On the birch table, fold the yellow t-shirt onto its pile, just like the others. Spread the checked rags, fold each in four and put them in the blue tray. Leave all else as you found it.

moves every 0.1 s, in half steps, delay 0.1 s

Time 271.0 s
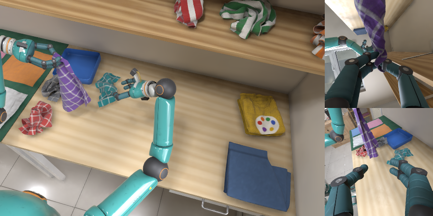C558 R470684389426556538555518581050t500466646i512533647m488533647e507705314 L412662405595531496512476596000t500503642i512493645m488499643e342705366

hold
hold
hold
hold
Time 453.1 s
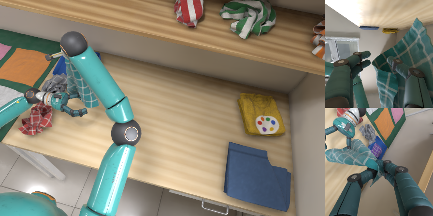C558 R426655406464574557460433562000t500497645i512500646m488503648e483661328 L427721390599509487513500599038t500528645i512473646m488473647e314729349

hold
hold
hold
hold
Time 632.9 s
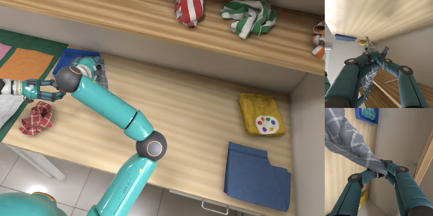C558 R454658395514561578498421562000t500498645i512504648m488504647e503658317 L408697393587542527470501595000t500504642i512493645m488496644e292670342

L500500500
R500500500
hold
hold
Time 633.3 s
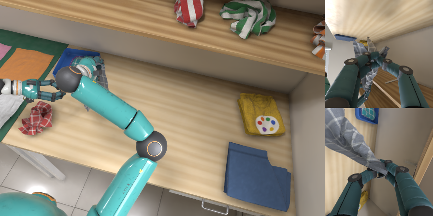C558 R454658395514561578498421562000t500498645i512504648m488504647e503658317 L408697393587542527470500595000t500504642i512493645m488496644e292670342

hold
hold
hold
hold
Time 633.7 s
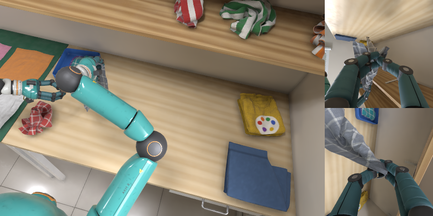C558 R454658395514561578498421562000t500498645i512504648m488504647e503658317 L408697393587542527470500595000t500504642i512493645m488496644e292670342

hold
hold
hold
hold
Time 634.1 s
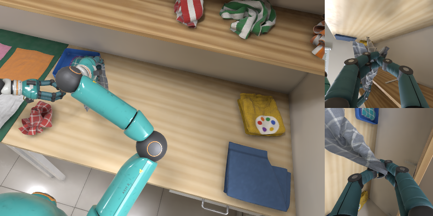C558 R454658395514561578498421562000t500498645i512504648m488504647e503658317 L408697393587542527470500595000t500504642i512493645m488496644e292670342

hold
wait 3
L506508500
L512516498500502500500t500479487
L516522497t500485492i500513494m500510495
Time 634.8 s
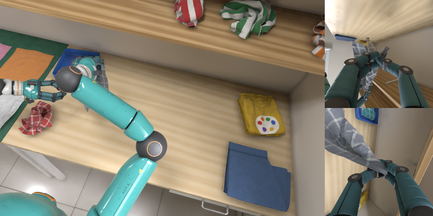C558 R454658395514561578498421562000t500498645i512504648m488504647e503658317 L409698393587542527470500595000t500504642i512493645m488496644e292670342

L516524499501502497500t500500499i500502499m500499500
L514528498503502495500t500510503i500494502m500491503
L512530498503502495500t500512503i500493502m500490503
L508532498502504493500t500515503i500488501m500487502
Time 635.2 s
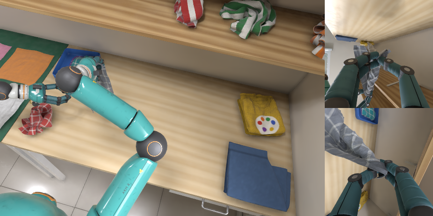C558 R454658395514561578498421562000t500498645i512504648m488504647e503658317 L413704393588540526472500596005t500511644i512489646m488489646e294673345

L502530499502504493500t500507502i500494501m500494501
L493530498501504491500t500507500i500493500m500493500
L488528495503504489500t500503500m500496500
L483530493504504486500t500507500i500493500m500493500
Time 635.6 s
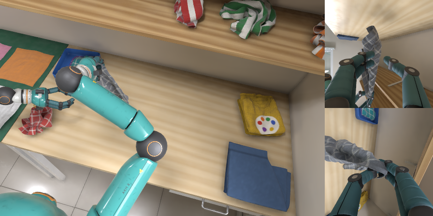C558 R454658395514561578498421562000t500498645i512504648m488504647e503658317 L412711392591533524475500597023t500521646i512481647m488481647e292682345

L478526490504504486500t500503500i500496500m500497500
L474522492504504486500t500507500i500493500m500493500
L472520492504504486500t500503500i500497500m500497500
L475518493504502486500t500506500i500494500m500494500
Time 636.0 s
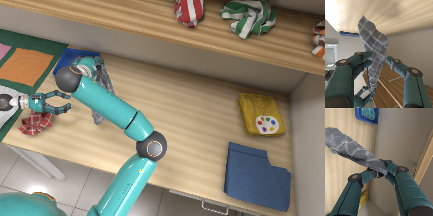C558 R454658395514561578498421562000t500498645i512504648m488504647e503658317 L407715390595523522478500597036t500527646i512474647m488474647e286696340

L477512495503502489500
L487506498
hold
hold
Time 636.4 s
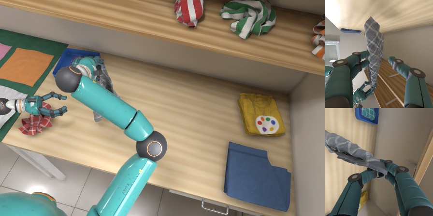C558 R454658395514561578498421562000t500498645i512504648m488504647e503658317 L403717390596518521478500598043t500531646i512471647m488471647e284703337

hold
hold
hold
hold
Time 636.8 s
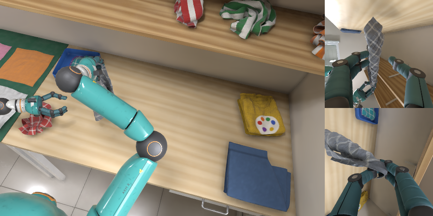C558 R454658395514561578498421562000t500498645i512504648m488504647e503658317 L403717390596518521478500598043t500531646i512470647m488471647e284703337

hold
hold
hold
hold
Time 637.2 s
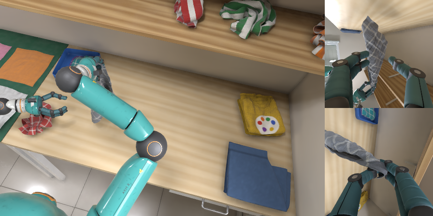C558 R454658395514561578498421562000t500498645i512504648m488504647e503658317 L403717390596518521478500598043t500531646i512470647m488471647e284703337

hold
hold
hold
hold
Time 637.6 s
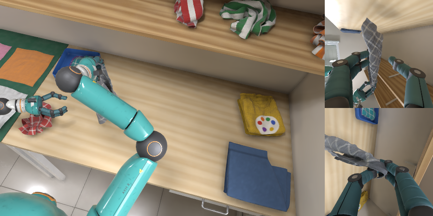C558 R454658395514561578498421562000t500498645i512504648m488504647e503658317 L404717390596518521478500598043t500531646i512470647m488471647e284703337

hold
hold
hold
hold
